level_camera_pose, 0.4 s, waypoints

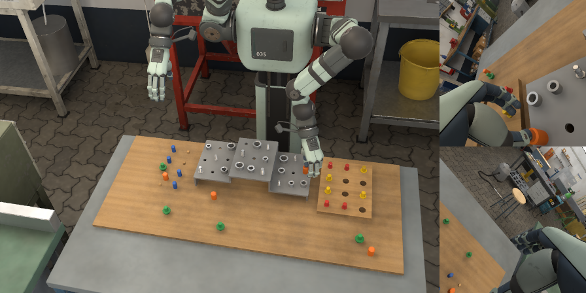R -219 850 1093, 0 100 0, -23 0 -97, 81, tips 13 -10 103, 18 89 104, 3 90 105, -11 90 102. L 204 1170 1034, -1 100 1, -28 -1 96, 30, tips 11 -18 104, 20 -60 105, 6 -60 106, -9 -34 55. Base. Camera 2103, -5 71 70, 100 7 0
R445712523500600500477500403081t500500500i500500500m500500500r500500500 L551793508499600501472499596030t500500500i500500500m500500500r500500500 B500500500

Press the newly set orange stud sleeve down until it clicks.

R445712522500600500477500403081 L557789510499600500462499593020t502494500i500504500m500505499r500500497
